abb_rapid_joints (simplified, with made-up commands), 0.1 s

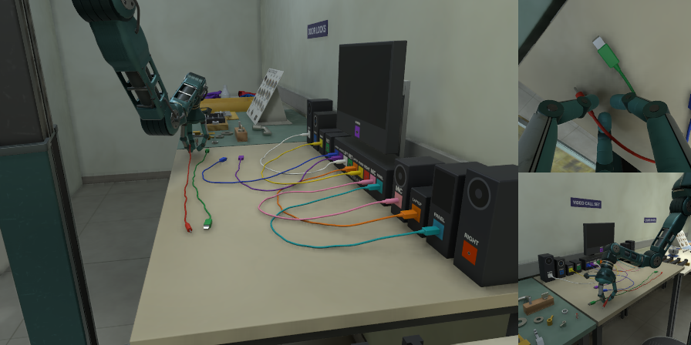R joints -54 26 88 24 -81 144, 334 422 883, 0 0 -100, 5 -100 0, 18, tips 0 -17 152, 15 9 152, -15 8 152. Torso joints 695. Base. Camera 42 -922 1210, 36 88 -30, 92 -38 -3
MoveAbsJ [-53.8,26.0,87.7,24.2,-81.4,144.4], v10, fine, tool0;
g_MoveTo 17.6;
Set_thumb [0.0,-17.4,152.2];
Set_index [14.8,8.5,152.3];
Set_middle [-14.6,8.4,152.3];
Set_torso [695.5];
Set_base [0.0,0.0,0.0];

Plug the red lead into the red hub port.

MoveAbsJ [-53.8,26.0,87.3,24.2,-80.9,144.3], v30, fine, tool0;
Set_thumb [0.0,-17.2,152.1];
Set_index [14.6,8.6,152.3];
